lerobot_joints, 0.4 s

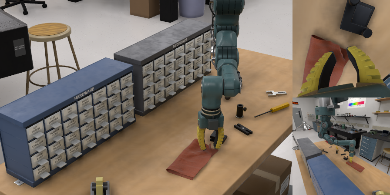R joints -31 -29 80 51 0 -101 -11, 339 135 915, 0 0 -100, -68 74 0, 29. Torso joints 376. Base. Camera 1598 853 1852, -70 -55 -46, -61 79 -3
{"j1.pos": -31.2, "j2.pos": -29.0, "j3.pos": 79.6, "j4.pos": 50.8, "j5.pos": 0.2, "j6.pos": -101.4, "j7.pos": -11.3, "grip.pos": 31, "t1.pos": 375.8, "forward.pos": 0.0, "left.pos": 0.0, "turn_left.pos": 0.0}

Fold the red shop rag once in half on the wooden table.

{"j1.pos": -31.6, "j2.pos": -29.0, "j3.pos": 79.6, "j4.pos": 50.8, "j5.pos": -0.3, "j6.pos": -101.4, "j7.pos": -10.9, "grip.pos": 0, "t1.pos": 375.8, "forward.pos": 0.0, "left.pos": 0.0, "turn_left.pos": 0.0}
